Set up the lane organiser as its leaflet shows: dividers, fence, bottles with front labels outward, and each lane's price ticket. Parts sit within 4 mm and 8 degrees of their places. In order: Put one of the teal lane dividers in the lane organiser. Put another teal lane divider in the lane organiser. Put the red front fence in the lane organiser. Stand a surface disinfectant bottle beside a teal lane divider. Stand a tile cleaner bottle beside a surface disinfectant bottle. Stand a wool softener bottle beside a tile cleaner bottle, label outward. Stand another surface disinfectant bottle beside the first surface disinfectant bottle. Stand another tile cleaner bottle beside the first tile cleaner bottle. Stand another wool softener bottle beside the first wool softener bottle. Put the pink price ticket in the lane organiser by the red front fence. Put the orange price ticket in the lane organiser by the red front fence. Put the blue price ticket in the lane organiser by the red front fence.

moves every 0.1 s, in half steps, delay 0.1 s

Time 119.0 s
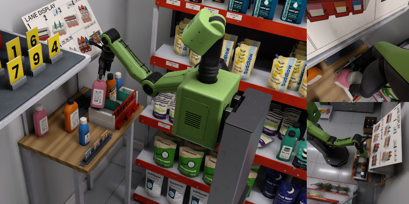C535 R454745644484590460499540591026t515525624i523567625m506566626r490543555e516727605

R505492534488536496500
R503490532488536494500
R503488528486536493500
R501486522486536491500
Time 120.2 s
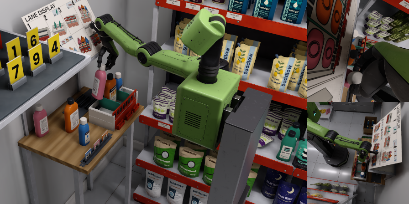C535 R455739656466583457566554552026t515525624i523567625m506566626r490543555e509695614

R505490486494538488500
R505492484496538488500m501491496
R505494484498536488500
R503498482498536488500
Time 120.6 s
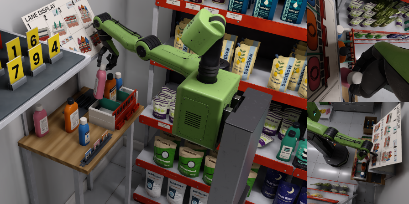C535 R455737654461585465583549526026t515525624i523567625m506566626r490543555e508688614

R501498482500536488500
R501498482502538488500
R501502484504538488500
R499502486506536488500
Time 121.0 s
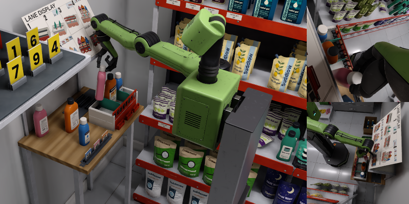C535 R456737651461589476591541502026t515525624i524567625m507566626r490543555e506683612

R499504486508536490500
R496508488508536490500
R496508492510536492500
R494514494512536494500
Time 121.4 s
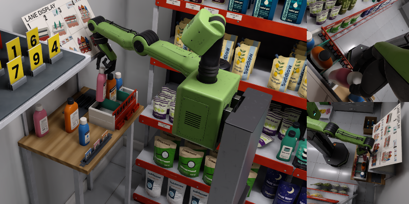C535 R455739649463592489592535482026t515525624i524567625m507566626r490543555e504681610

R492514496512532496500
R496510498508520496500t502517496m499491496
hold
hold
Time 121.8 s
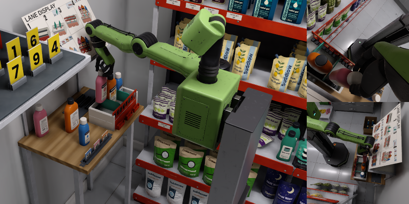C535 R454742648466594505587533464026t515525624i524567625m507566626r490543555e503684609

hold
hold
hold
R500496500
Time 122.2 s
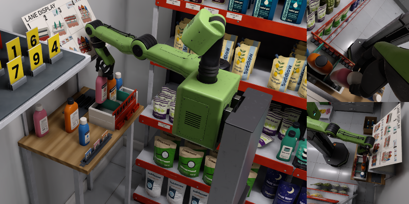C535 R454742648467594506587533463026t515525624i524567625m506565625r490543555e503685609

hold
hold
hold
hold
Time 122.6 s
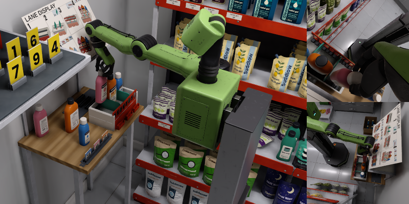C535 R454742649467594506587533463026t515525624i524567625m506565625r490543555e503685609

R500512496500502500500
R500526492500504498500
R500532492
R498534496502500500500
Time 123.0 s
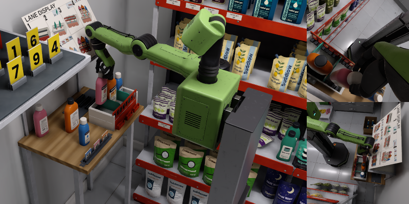C535 R454745648467594507586533462026t515525624i524567625m506565625r490543555e503685608

R500534498
R500534496
R500532496502500500500
R500530496
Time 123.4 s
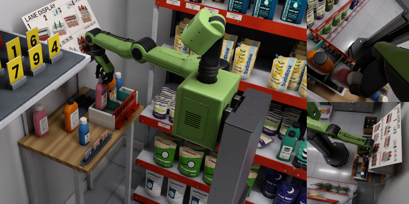C535 R454752647467594508586533462026t515525624i524567625m506565625r490543555e503688608

R500518498
hold
hold
hold
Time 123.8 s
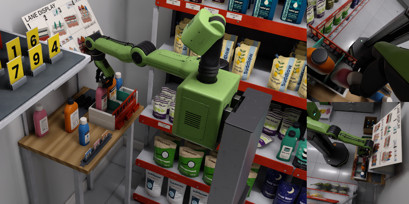C535 R454757647467594509586533462026t515525624i524567625m506565625r490543555e503692607

hold
hold
R502504500
R502510500502502500500
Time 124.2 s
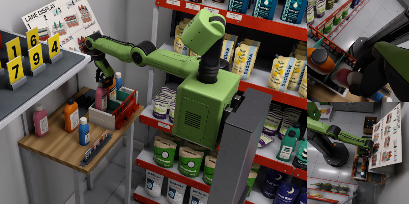C535 R454757647467594509586533462026t515525624i524567625m506565625r490543555e503692607

R502514500
R500514500
R502514498502500500500
R500512498
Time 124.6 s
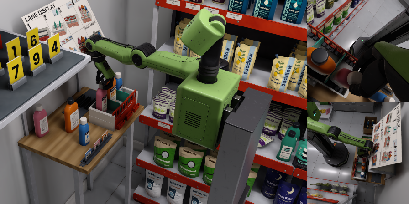C535 R454760647467594510586534462026t515525624i524567625m506565625r490543555e503695607

R500508498
Rt503517496i499491498
hold
hold
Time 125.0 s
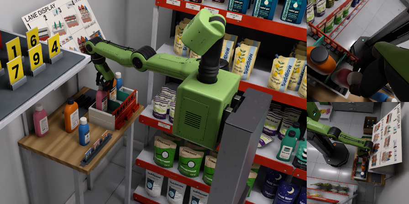C535 R454762647467594510586534462026t515525624i524566625m506565625r490543555e503698607

hold
R500502500t501510498i499495499m500496499
Rt500501500i500499500m500499500
Rt500499500i500501500m500501500
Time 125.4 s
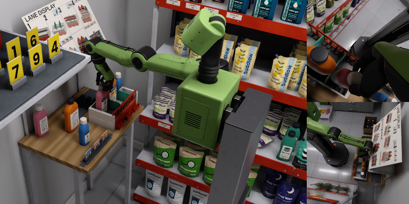C535 R454762647467594510586534462027t516524624i524566625m506565625r490543555e503698607

Rt500498500i500503500m500503500
Rt500498500i500504500m500504500
Rt500495500i500507500m500508500r500499502
Rr500499505
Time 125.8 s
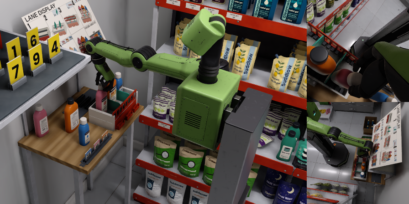C535 R454762647467594510586534462033t515520625i524569625m506568625r490543555e503698607

Rr500499505
Rt500501500r500499505
Rm500501500r500499505
R502490500r500499505
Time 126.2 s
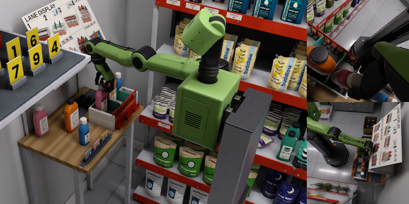C535 R454762647467594510586534462042t515517625i524575625m506574625r490541561e503698607

R504468500496500498500
R506454500494502496500
R506446500496502496500
R506460498496500496500
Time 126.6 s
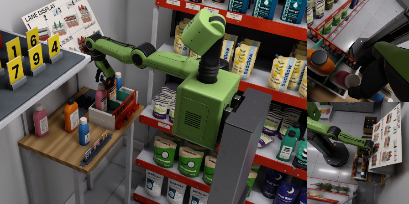C535 R455756647469595509586532461041t515518625i524575625m506575625r490540566e503693608

R502478498
hold
hold
hold
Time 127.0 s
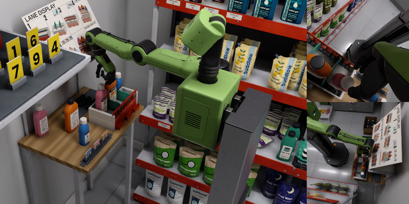C535 R456751647470595507587530460041t515518625i524575625m506575625r490540566e503691608

hold
R500502500
hold
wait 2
R511504522502496504500t500493500i500507500m500507500
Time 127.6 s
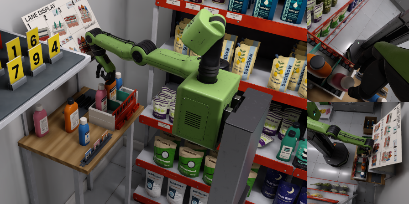C535 R456751647470595507587530460041t515518625i524575625m506575625r490540566e503691608

R522508547502488508500t500491500i500510500m500509500
R535512569506480512500
R541512580511476514500
R543512580517470517500
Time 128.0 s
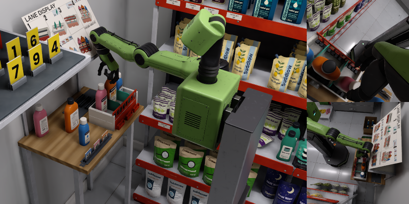C535 R458752653467594506588533466056t515512625i524583626m506582625r490540566e507698611

R537504571523464517500
R530498557529462517500
R524492545533462517500
R519490531537462515500
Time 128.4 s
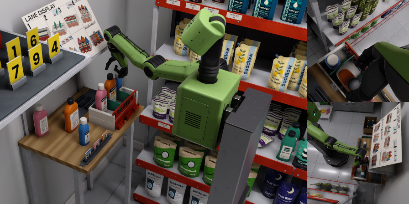C535 R467754671452587510587548496060t515510625i524584625m506584625r490540566e518715616

R515488523538462513500
R516484513540462511500
R514480509540462511500
R512480502540464509500
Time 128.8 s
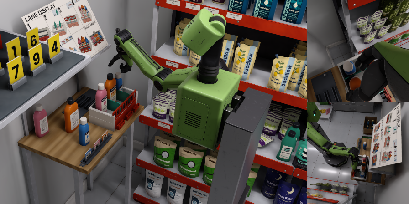C535 R470751676440578518578553534060t515510625i524584625m506584625r490540566e530730615

R512480498542464508500
R512478492542464506500
R510476488542464506500
R511474486542464504500
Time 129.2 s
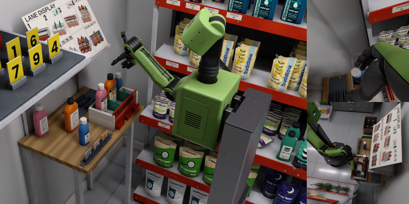C535 R473746676431569522562541567060t515510625i524584625m506584625r490540566e544741613

R513474482542464502500
R513474480542466500500
R513474478542466500500
R511472476544466498500
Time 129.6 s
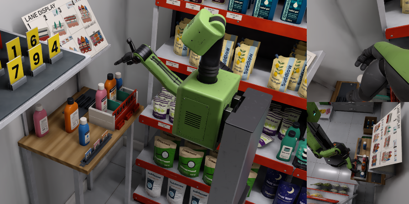C535 R475740673424561523541517590060t515510625i524584625m506584625r490540566e559747612

R511472474544466496500
R511472472542466494500
R511472470542466492500
R509470470542466492500
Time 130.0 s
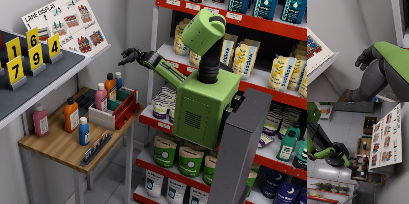C535 R478734668420556522517485597060t515510625i524584625m506584625r490540566e574747613

R509472468542466490500
R509472468542468488500
R507472466542468488500
R507472466542468488500
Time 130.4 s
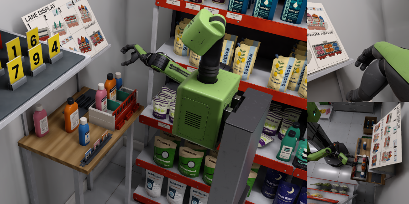C535 R480728662420556521495459591060t515510625i524584625m506584625r490540566e588742616

R507474468543468486500
R507474468543468486500
R505476466541468484500
R503478466539470483500
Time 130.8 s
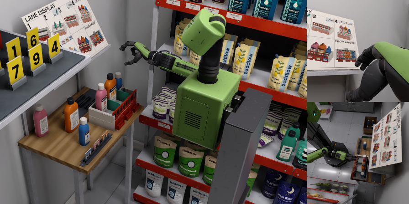C535 R481722654421558520467433566060t515510625i524584625m506584625r490540566e599731622

R501482470533474485500
R501490482520484493500e515460515
hold
R500502498500498500500
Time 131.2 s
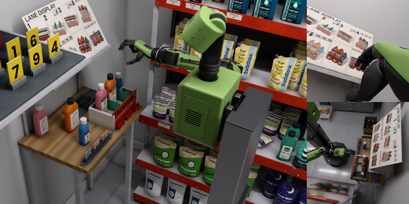C535 R482718649423561520450424542060t515510625i524584625m506584625r490540566e604719626

hold
R500500500
hold
hold
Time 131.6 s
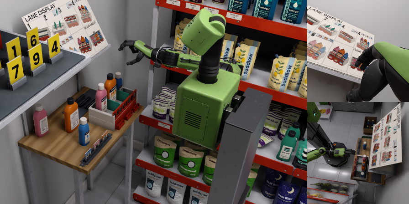C535 R482719648423561519450424541060t515510625i524584625m506584625r490540566e604718627

B500500502
B500500511
B500500524
R498500498 B500500537
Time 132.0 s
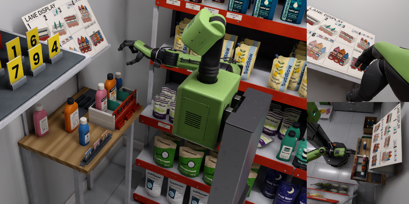C535 R481718648423561518450424541060t515510625i524584625m506584625r490540566e603718627

B500500548
B500500558
R498500498 B500500567
B500500573
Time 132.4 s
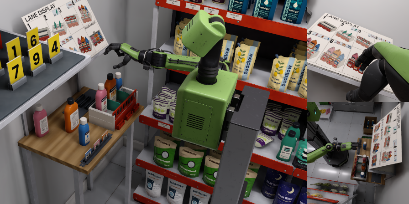C535 R463719635421561508445424534060t515510625i524584625m506584625r490540566e588719631

B500500577
B500500579
B500500579
B500500577
